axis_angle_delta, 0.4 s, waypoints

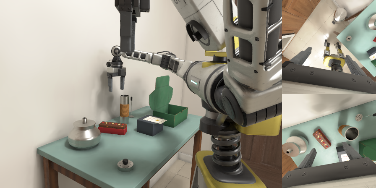R 428 -496 238, 1 0 -100, -55 -83 -1, 86. L 305 153 454, 0 0 -100, 0 -100 0, 110. Base. Camera 264 613 440, 2 -98 -20, -100 -3 3

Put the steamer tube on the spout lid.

right position: -4.2 -8.2 -1.1; rotation: -0.02 0.00 -1.00 10.8
left position: 0.0 0.0 0.0
base: 0.0 0.0 0.0
